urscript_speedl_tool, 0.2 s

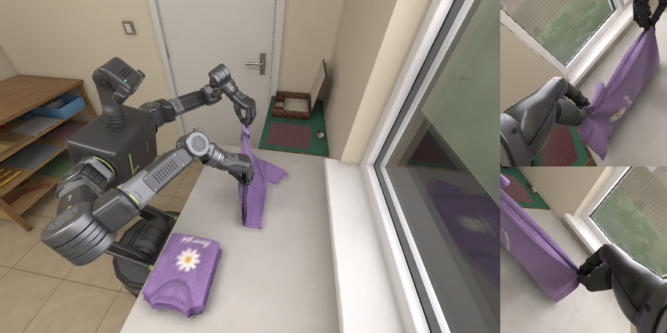R -19 531 538, 18 98 4, 95 -19 24, 0, tips 14 39 124, 21 49 125, 5 51 127, -12 46 122, -27 49 110. L -12 502 845, 16 98 -10, -83 19 53, 0, tips 18 -38 124, 22 -52 126, 7 -48 124, -12 -47 122, -28 -49 109. Base. Camera 749, 1 66 75, 100 -1 0

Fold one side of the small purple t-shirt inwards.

speedl(in_tool([0.008, -0.064, 0.047, 0.14, 0.01, 0.00]), a=5) # right
rq_move(255) # right
set_thumb([0.000, 0.000, 0.000]) # right
set_index([0.000, 0.000, 0.000]) # right
set_middle([0.000, 0.000, 0.000]) # right
set_ring([0.000, 0.000, 0.000]) # right
set_little([0.000, 0.000, 0.000]) # right
speedl(in_tool([0.030, 0.046, 0.035, -0.11, -0.04, -0.11]), a=5) # left
rq_move(255) # left
set_thumb([0.000, 0.000, 0.000]) # left
set_index([0.000, 0.000, 0.000]) # left
set_middle([0.000, 0.000, 0.000]) # left
set_ring([0.000, 0.000, 0.000]) # left
set_little([0.000, 0.000, 0.000]) # left
set_base([0.000, 0.000, 0.00])
